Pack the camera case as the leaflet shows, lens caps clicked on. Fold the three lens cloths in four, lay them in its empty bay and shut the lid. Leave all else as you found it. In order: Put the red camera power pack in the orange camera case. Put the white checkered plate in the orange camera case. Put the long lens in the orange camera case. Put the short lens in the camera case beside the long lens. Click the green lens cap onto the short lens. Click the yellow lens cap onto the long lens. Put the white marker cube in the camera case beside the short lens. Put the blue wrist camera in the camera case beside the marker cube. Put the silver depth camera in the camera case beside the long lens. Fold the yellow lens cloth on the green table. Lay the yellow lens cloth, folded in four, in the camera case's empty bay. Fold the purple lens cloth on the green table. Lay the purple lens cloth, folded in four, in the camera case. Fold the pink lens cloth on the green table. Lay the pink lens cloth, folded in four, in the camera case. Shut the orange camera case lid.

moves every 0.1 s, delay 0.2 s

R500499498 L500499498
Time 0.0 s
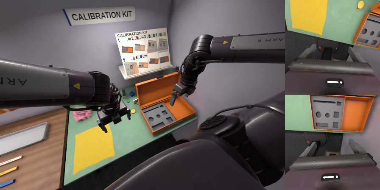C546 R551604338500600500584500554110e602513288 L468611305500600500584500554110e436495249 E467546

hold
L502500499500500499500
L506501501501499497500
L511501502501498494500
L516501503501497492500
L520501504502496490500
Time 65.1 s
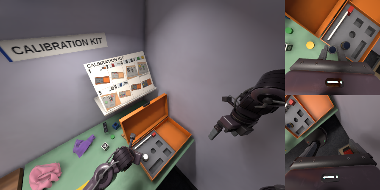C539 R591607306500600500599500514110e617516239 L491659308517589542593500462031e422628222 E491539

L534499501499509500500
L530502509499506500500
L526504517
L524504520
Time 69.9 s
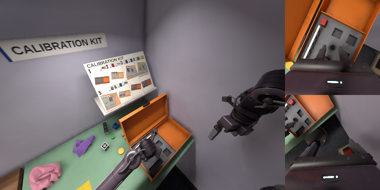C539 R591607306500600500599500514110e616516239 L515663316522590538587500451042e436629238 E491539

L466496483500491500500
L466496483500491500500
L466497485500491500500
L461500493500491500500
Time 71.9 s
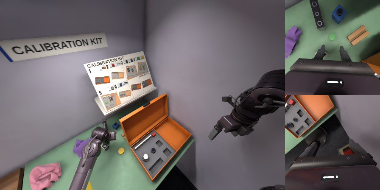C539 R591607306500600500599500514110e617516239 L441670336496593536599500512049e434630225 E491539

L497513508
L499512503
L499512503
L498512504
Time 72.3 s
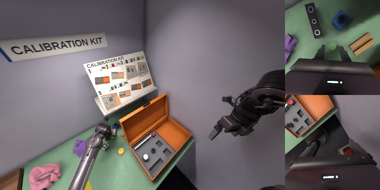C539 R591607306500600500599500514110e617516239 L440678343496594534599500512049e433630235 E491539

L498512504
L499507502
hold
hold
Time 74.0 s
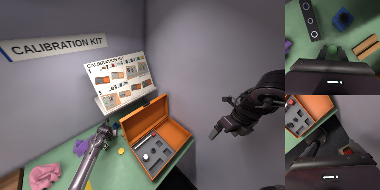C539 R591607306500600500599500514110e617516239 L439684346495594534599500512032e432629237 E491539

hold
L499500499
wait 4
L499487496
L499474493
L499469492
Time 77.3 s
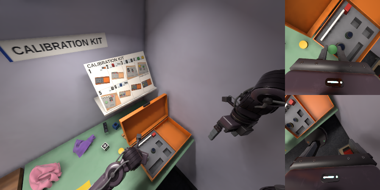C539 R591607306500600500599500514110e617516239 L497662308513591540595500469032e421628229 E491539

L527501516496502501500
L525502520496500502500
L523502519497500501500
L514504511498500500500
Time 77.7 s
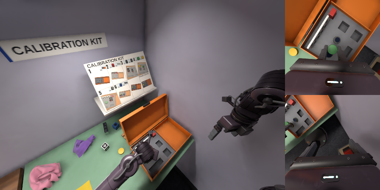C539 R591607306500600500599500514110e617516239 L510663312514593535593500463032e434629237 E491539

L504507503
L498505499
hold
hold
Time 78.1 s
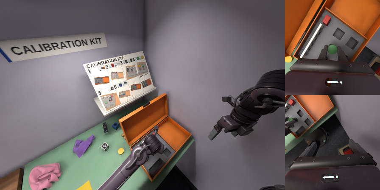C539 R590607306500600500599500514110e616516239 L517665317513594532593500463032e442629241 E491539

hold
L500500500
L500502500
L499503499
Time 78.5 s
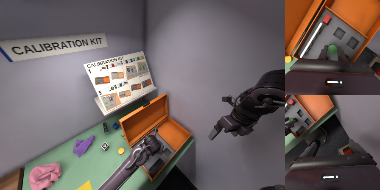C539 R591607306500600500599500515110e616516239 L517666317513594532593499463032e442629242 E491539

L499504499
L500505499500500501500
L500505500
L500505500
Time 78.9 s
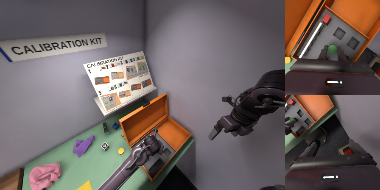C539 R590607306500600500599500514110e616516239 L517667318513594532593499463032e441629242 E491539

L499505499
L499504499
L499505499
L499505499
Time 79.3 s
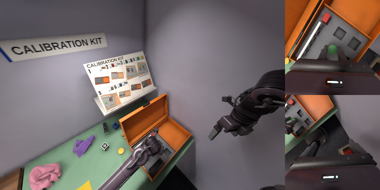C539 R590607306500600500599500515110e616516239 L517670318512594532593500463032e441629242 E491539

L499505499
L499505499
L499507499
L499499499
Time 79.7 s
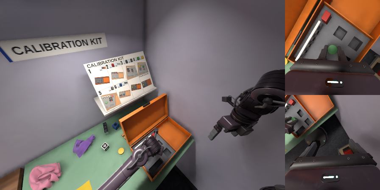C539 R591607306500600500599500514110e616516239 L517671318512594532593500463032e441629243 E491539

L500496499
hold
hold
hold
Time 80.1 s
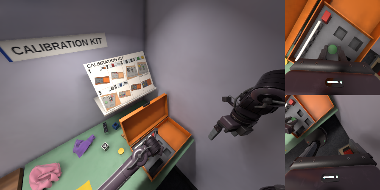C539 R591607306500600500599500515110e616516239 L517671318512594532593500463032e441629242 E491539

hold
L499499499502500499500
L499499499505500498500
L499498499506500498500
L498498499506500497500
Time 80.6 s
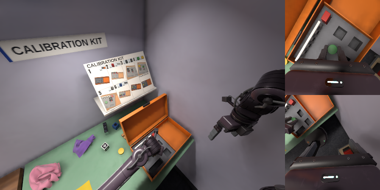C539 R590607306500600500599500514110e616516239 L517671318513594533593500463031e440629243 E491539

L499498499506500497500
L499499498505500498500
L499498499503500499500
hold
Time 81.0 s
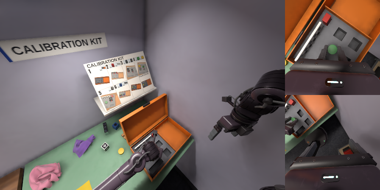C539 R591607306500600500599500515110e616516239 L517671318516590541593500463031e434628244 E491539

hold
hold
L499500499
L499501499
L499502499
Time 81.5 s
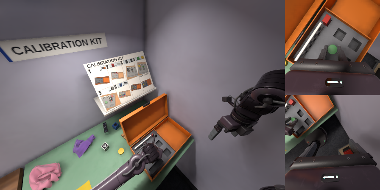C539 R591607306500600500599500514110e616516239 L517671318517588543593500463031e432628244 E491539

L500502499
L500502499
L499502499
L499502499
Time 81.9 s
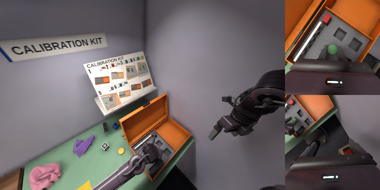C539 R591607306500600500599500514110e616516239 L517672318517589543593500463031e432628245 E491539

L499502499
L499502499
L499502499
L499503500
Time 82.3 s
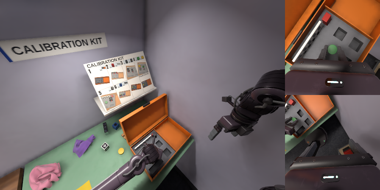C539 R591607306500600500599500514110e616516239 L517673318517588543593500463031e432628245 E491539

L499504500500500500500
L499499499
hold
hold
hold
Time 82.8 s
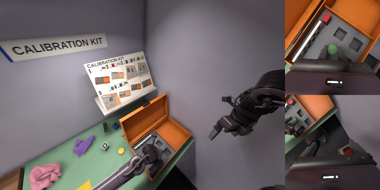C539 R591607306500600500599500514110e617516240 L517673318517588544593500463031e432628245 E491539

hold
hold
L500500499
L500503499
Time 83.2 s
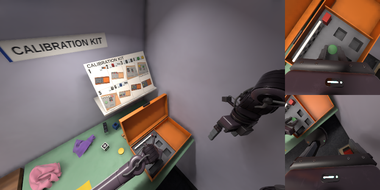C539 R591607306500600500599500514110e616516239 L517673318517588544593500463031e432628245 E491539

L499506499
L499508499
L499509499
L499510500
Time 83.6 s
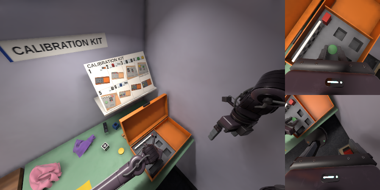C539 R591607306500600500599500514110e617516240 L517673318517588544593500463031e432627245 E491539

hold
hold
L499511500
hold
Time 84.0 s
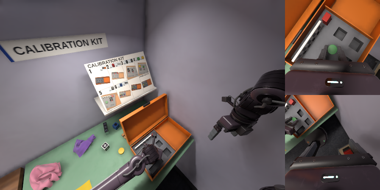C539 R591607307500600500599500515110e617516241 L518673319518588545593500463032e432627246 E491539

L499510500
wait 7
L499502500
L499504500
L500505500
hold
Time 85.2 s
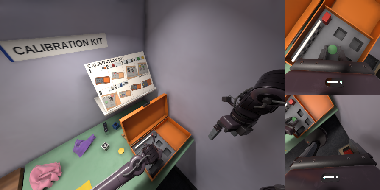C539 R591607306500600500599500514110e617516240 L517673319517588544593500463032e432628245 E491539

hold
hold
L499503500
L499501500
